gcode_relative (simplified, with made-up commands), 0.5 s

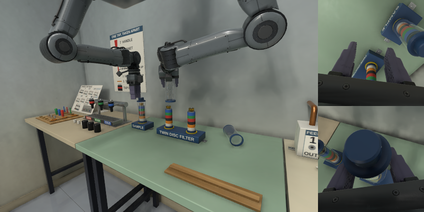R 332 75 1086, 67 38 -64, 50 -87 1, 59. L 244 253 1022, 0 0 -100, 94 33 0, 51. Base. Camera -367 -381 1130, 78 60 -19, 60 -80 -4

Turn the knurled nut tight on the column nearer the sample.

T1 G91 G1 X6.4 Y17.1 Z-12.6 A0.0 B0.0 C0.0 S49.9
T2 G91 G1 X-16.4 Y27.6 Z9.7 A0.1 B0.1 C29.9 S51.4
